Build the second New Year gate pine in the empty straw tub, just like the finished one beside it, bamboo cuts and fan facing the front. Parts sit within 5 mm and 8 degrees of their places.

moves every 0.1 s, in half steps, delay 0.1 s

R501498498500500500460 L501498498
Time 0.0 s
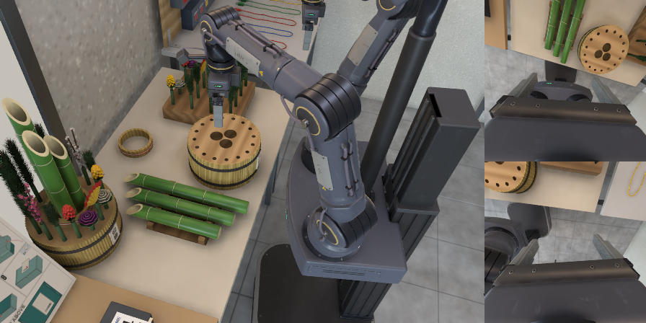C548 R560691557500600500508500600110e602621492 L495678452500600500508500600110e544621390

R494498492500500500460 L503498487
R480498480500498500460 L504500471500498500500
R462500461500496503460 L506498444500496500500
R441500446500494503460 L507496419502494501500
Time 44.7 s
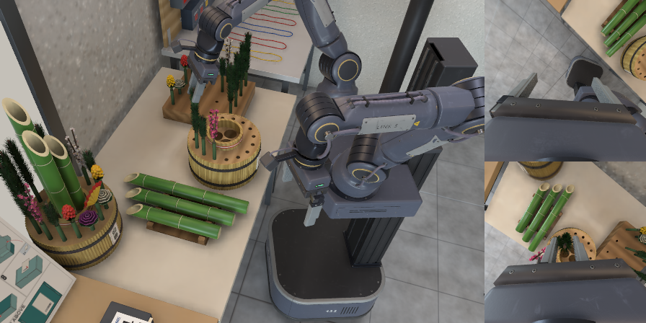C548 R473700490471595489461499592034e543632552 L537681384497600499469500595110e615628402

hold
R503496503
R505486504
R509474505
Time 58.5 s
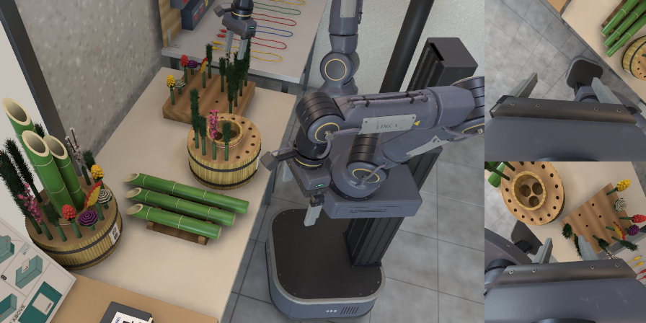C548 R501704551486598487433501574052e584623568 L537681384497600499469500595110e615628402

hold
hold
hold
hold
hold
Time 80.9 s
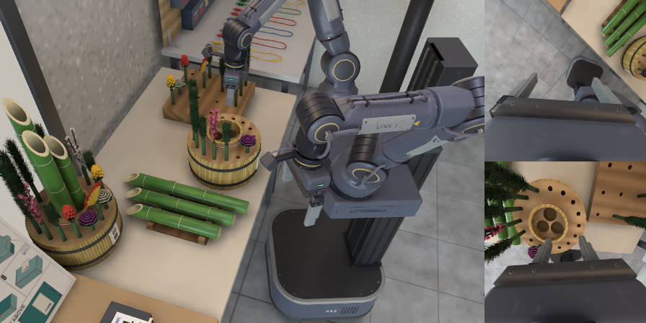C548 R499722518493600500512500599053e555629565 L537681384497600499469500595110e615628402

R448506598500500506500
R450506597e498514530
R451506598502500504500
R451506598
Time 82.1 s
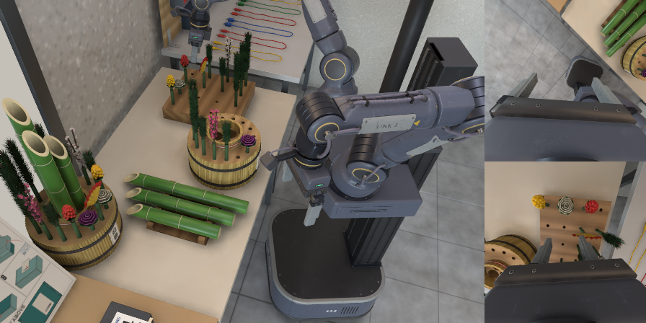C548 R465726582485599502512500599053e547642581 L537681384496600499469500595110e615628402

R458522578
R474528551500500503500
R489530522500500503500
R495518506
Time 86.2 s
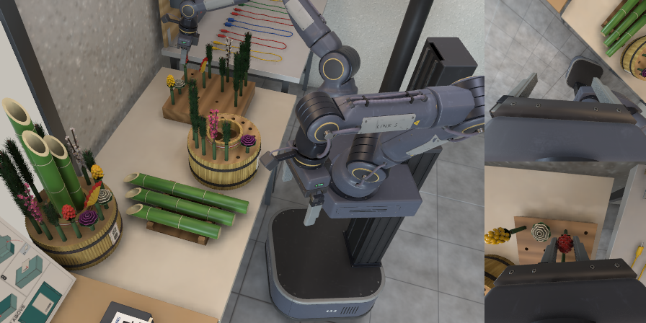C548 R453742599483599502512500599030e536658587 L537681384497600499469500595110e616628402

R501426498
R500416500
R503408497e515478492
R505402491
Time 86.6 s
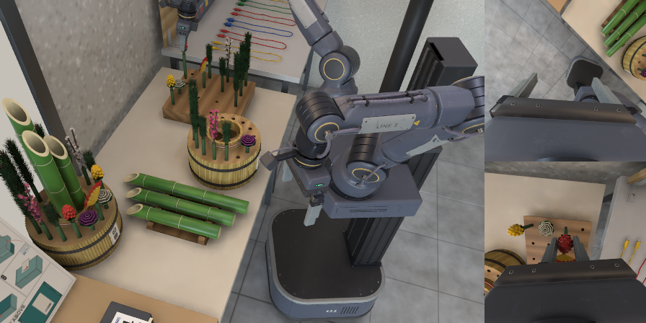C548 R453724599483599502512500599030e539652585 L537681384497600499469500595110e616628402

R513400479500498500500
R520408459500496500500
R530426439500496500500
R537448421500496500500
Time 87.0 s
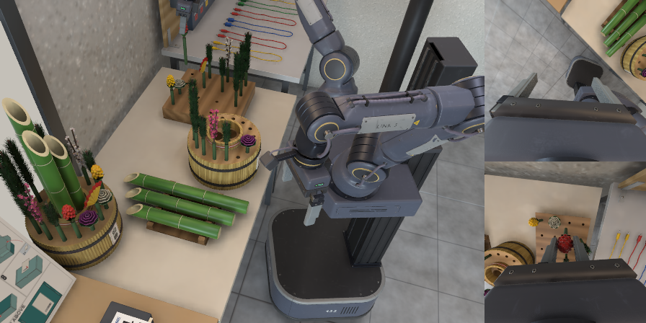C548 R456707593483598502510500599030e542646582 L537681384497600499469500595110e616628402

R542468409500496500500
R546484405500496500500
R546494405500496500500
R548496403500496500500
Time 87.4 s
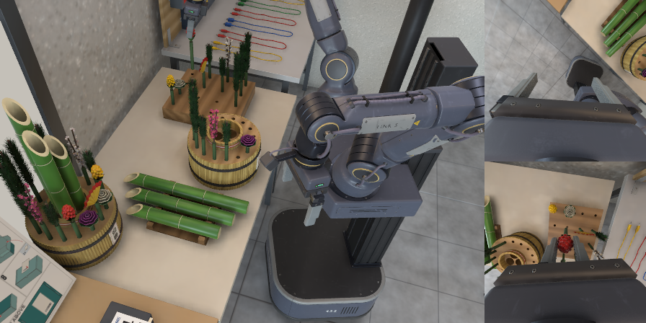C548 R465701573483598502507500600030e551636577 L537681384497600499469500595110e615628402

R546496405500496500500
R546496405498496499500
R545496406498496499500e519488487
R545498404
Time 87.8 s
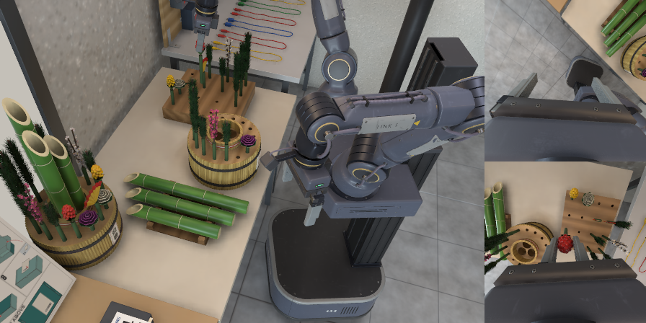C548 R474700552483599501505500600030e558630572 L537681384497600499469500595110e615628402

R546498405499496502500
R548498403
R545498406498496499500
R546498405498496499500
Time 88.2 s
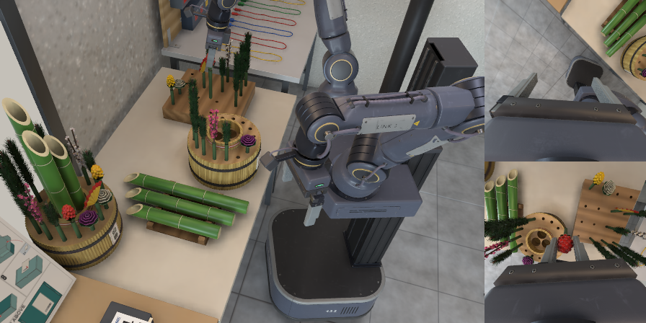C548 R484700531482598500502500600030e562628569 L537681384497600499469500595110e615628402

R545500406500496500500
R546498405500496500500
R546498405498496499500
R546498405498496499500
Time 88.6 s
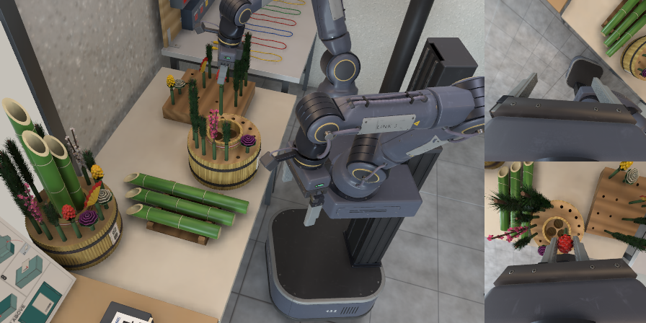C548 R493700510482598500499500600030e560627564 L537681384497600499469500595110e615628402

R545498406500496500500e470504471
R546500405500496500500
R542510412500496500500
R536518425500496500500
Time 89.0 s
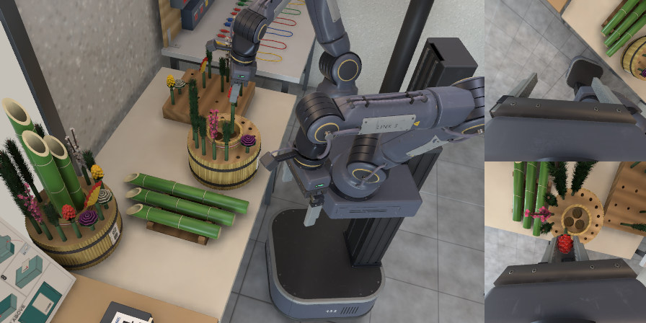C548 R502701490483598500496500600030e553627557 L537681384497600499469500595110e615628402

R525526453
R512528481
R505518497497500500500
hold
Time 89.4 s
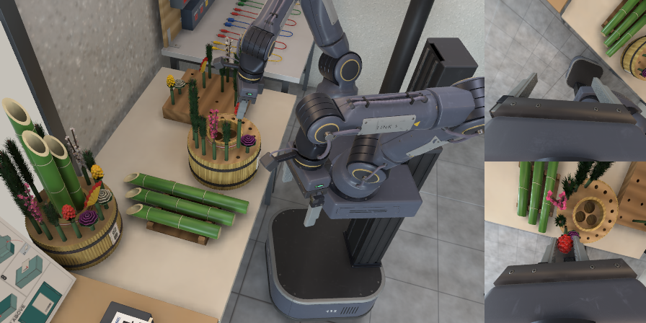C548 R507706481483599500495499600030e548629550 L537681384497600499469500595110e615628402

hold
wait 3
R502500504
hold
hold
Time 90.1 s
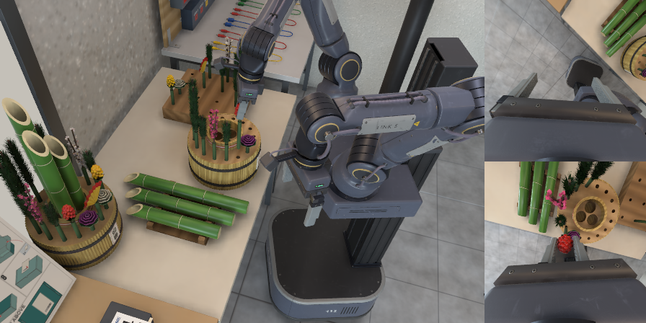C548 R507707481483598499495500600030e549629550 L537681384497600499469500595110e615628402

hold
R503510503
R505522504
R505536504
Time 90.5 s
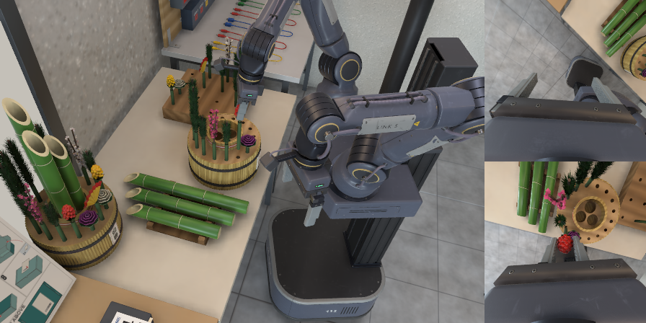C548 R507708481483598499495500600030e548629550 L537681384497600499469500595110e615628402

R504542501
R504544501
R503544503
R500544503
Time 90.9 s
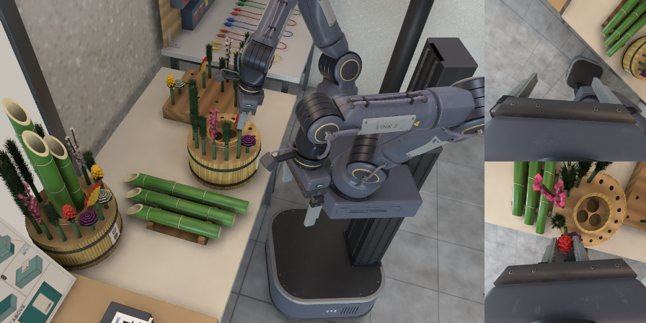C548 R507718481483598499495500600030e546630549 L537681384497600499469500595110e615628402

R500544503
R499536502e478512494
R500528503
R500516503
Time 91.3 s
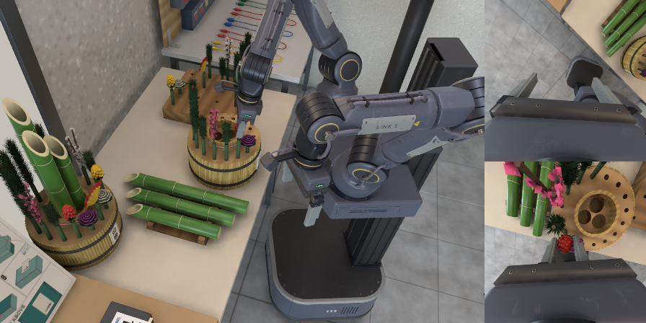C548 R506727481483599499495500600030e542632547 L537681384497600499469500595110e615628402

hold
hold
hold
R502498501500498500509
hold
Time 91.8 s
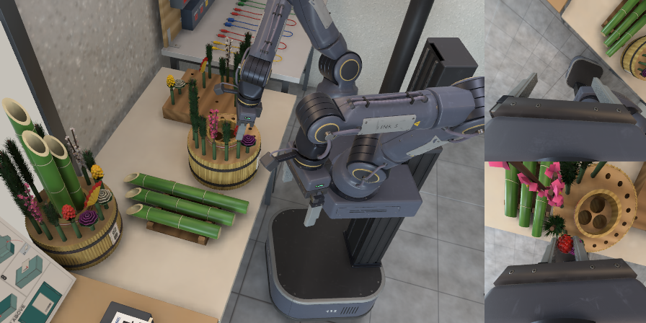C548 R506728481483598499495500600030e541633547 L537681384497600499469500595110e615628402

hold
hold
R503496503
R504486501
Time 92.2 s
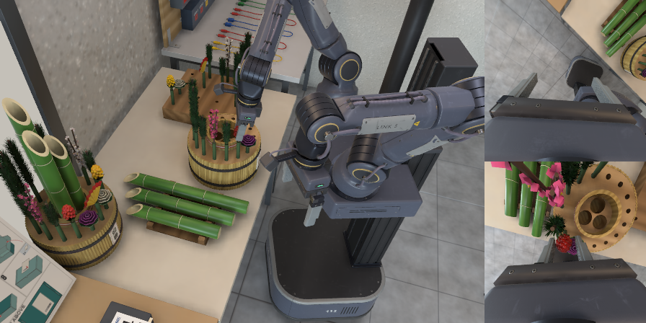C548 R506728481483599499494500600039e540633547 L537681384497600499469500595110e615628402

R507476501
R510460501
R511446502
R513434503
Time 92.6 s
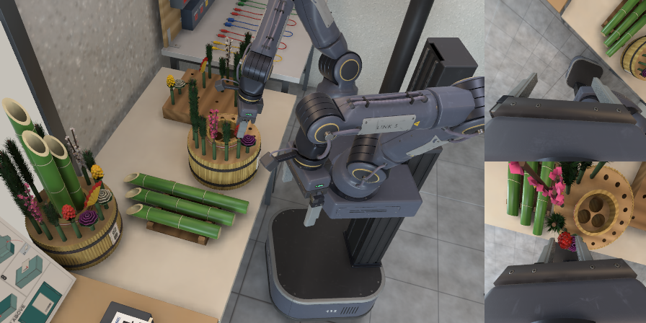C548 R508721481483598499494500600039e545630549 L537681384497600499469500595110e615628402

R513430506500500500513
R510426525500494500500
R506434551500488500500
R501458581500484500500
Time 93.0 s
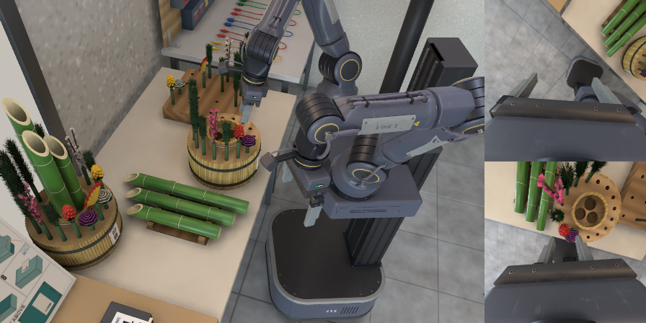C548 R510708484483598498492500600048e551627553 L537681383497600499469500595110e615628402

R498480599500482500500
R497492609500482500500
R497494606502484501500
R496494608502484501500
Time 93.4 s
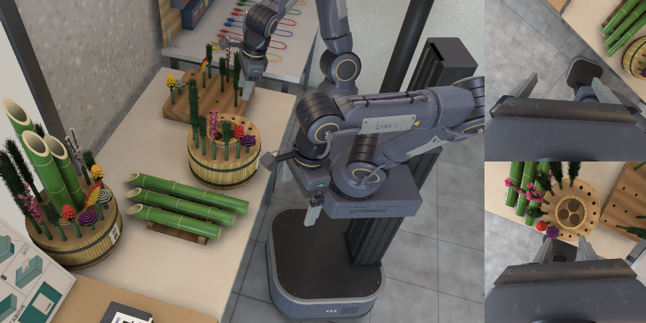C548 R509702503483598496480501598052e567625564 L537681384497600499469500595110e615628402

R496494608501482498500
R497494606501482498500
R496494608500482500500
R497496606502482501500
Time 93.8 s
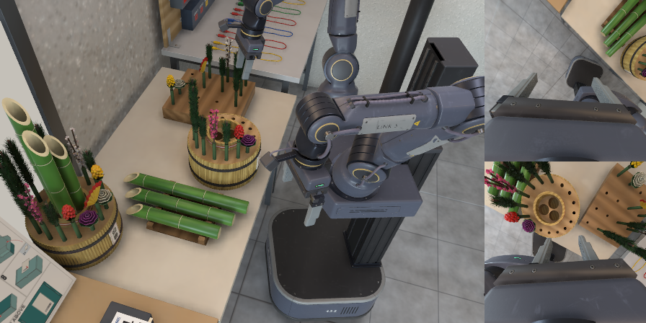C548 R508701529484598494466501594052e586623567 L538681384497600499469500595110e615628402

R497496606502482501500
R497494606500482500500
R497496604501484498500
R495506600503484500500
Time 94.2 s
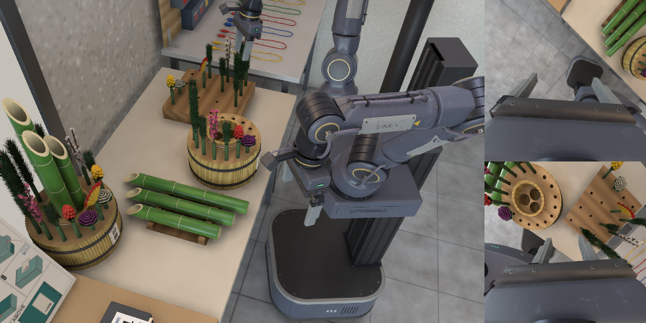C548 R507700549484598491456501590052e591622566 L538681384497600499469500595110e615628402

R494516588502484501500
R498524554500488500500
R497528524
R500518506502498501500
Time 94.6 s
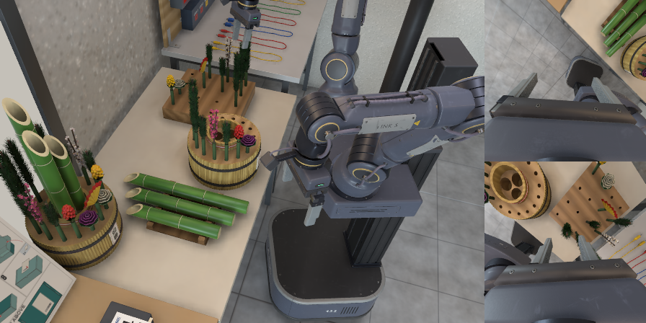C548 R506703567485598490446501584052e589622566 L538681384496600499469500595110e615628402

hold
hold
hold
R500500500
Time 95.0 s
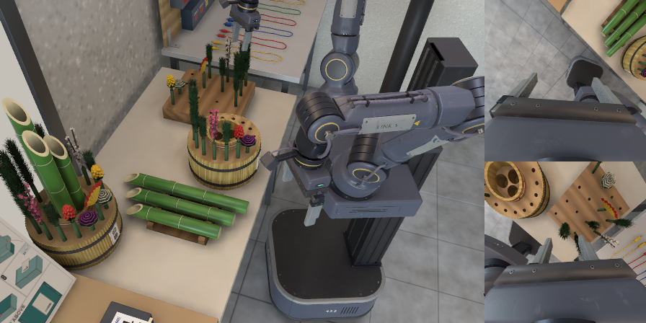C548 R506706567485598490446500584052e588622566 L538681384496600499469500595110e615628402

hold
R500506500
R500520497
R498536496
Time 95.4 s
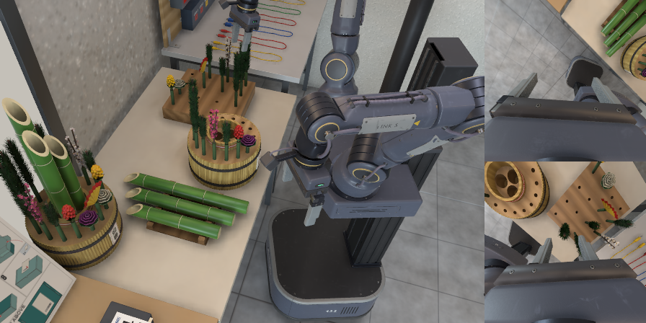C548 R506707567485598490446500584052e588622566 L538681384497600499469500595110e615628402

R495550496501500498500
R493550496
R494542495
R497526497
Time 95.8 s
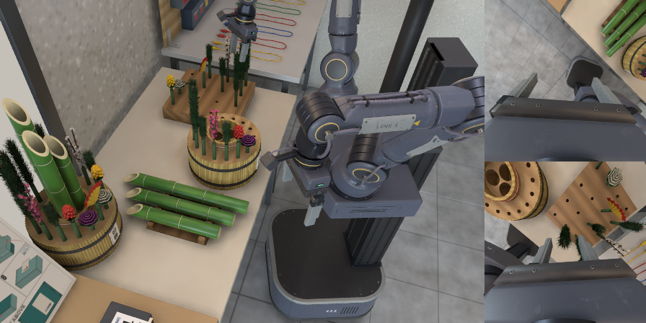C548 R504717566486599491446500584052e583623568 L537681384497600499469500595110e615628402

hold
hold
R503498500499500502475
hold
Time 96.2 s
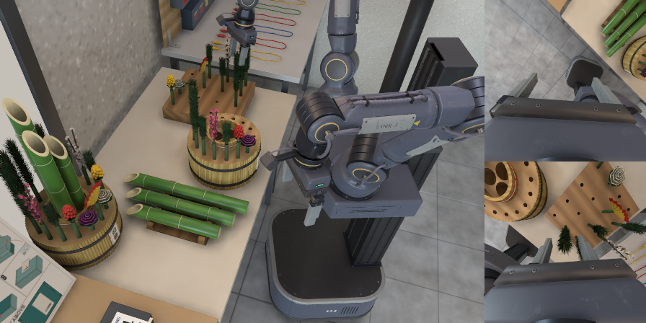C548 R504719566486599491446500584052e581624569 L537681384497600499469500595110e615628402

hold
hold
hold
hold
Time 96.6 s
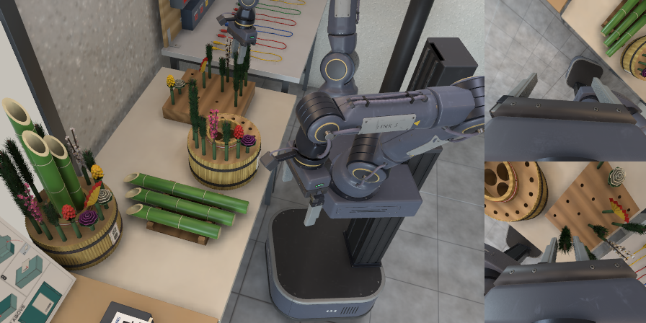C548 R504719566485598490446500584030e581624569 L537681384497600499469500595110e615628402

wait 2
R502498501500500500497
R502496501
R502486501
R502472501
R502456501
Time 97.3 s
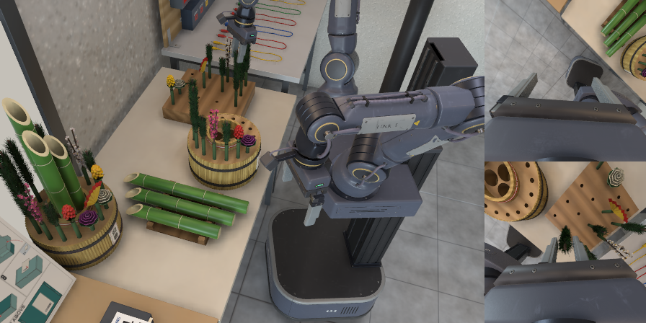C548 R504717566486598490446500584030e582624569 L537681384497600499469500595110e615628402

R503440500
R501426498
R498418496501498498500
R489418479501488498500
